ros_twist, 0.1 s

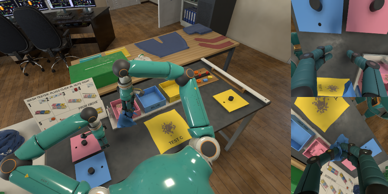R 402 -24 293, -1 0 -100, -76 65 1, 1, tips 0 -9 143, 12 9 145, -12 9 145. L 399 165 121, 0 0 -100, 100 1 0, 35, tips 0 27 145, 12 -25 147, -12 -26 146. Base. Camera -85 67 850, 66 -24 -71, -42 -90 -9

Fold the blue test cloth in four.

right_twist: {linear: {x: 0.001, y: -0.002, z: 0.026}, angular: {x: 0.00, y: 0.00, z: 0.00}}
right_gripper: {position: 0.000}
right_thumb: {thumb_x: 0.000, thumb_y: 0.000, thumb_z: 0.000}
right_index: {index_x: 0.000, index_y: 0.000, index_z: 0.000}
right_middle: {middle_x: 0.000, middle_y: 0.000, middle_z: 0.000}
left_twist: {linear: {x: 0.000, y: 0.000, z: 0.000}, angular: {x: 0.00, y: 0.00, z: 0.00}}
left_gripper: {position: 0.035}
left_thumb: {thumb_x: 0.000, thumb_y: 0.000, thumb_z: 0.000}
left_index: {index_x: 0.000, index_y: 0.000, index_z: 0.000}
left_middle: {middle_x: 0.000, middle_y: 0.000, middle_z: 0.000}
cmd_vel: {linear: {x: 0.000, y: 0.000}, angular: {z: 0.00}}
